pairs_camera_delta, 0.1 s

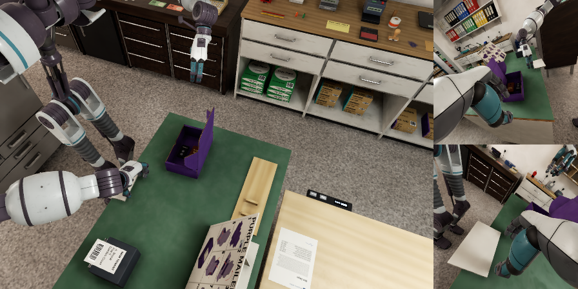R -330 159 1118, -3 59 81, 34 -75 57, 80, tips 21 8 153, 30 108 155, 5 108 155. L -98 -305 1213, -17 69 71, -8 -72 69, 37, tips 19 -26 153, 30 -84 155, 6 -84 155. Base. Camera 1879, 3 -59 -81

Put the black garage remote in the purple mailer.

R: position x=-10 y=-3 z=-2 rotation rx=+0.0 ry=-0.3 rz=-0.4 grip=+17 thumb thumb_x=+0 thumb_y=-11 thumb_z=+0 index index_x=+0 index_y=+10 index_z=+0 middle middle_x=+0 middle_y=+10 middle_z=+0 | L: position x=+0 y=+0 z=+0 grip=-1 thumb thumb_x=+0 thumb_y=+0 thumb_z=+0 index index_x=+0 index_y=+1 index_z=+0 | base forward=+0 left=+0 turn_left=+0.0
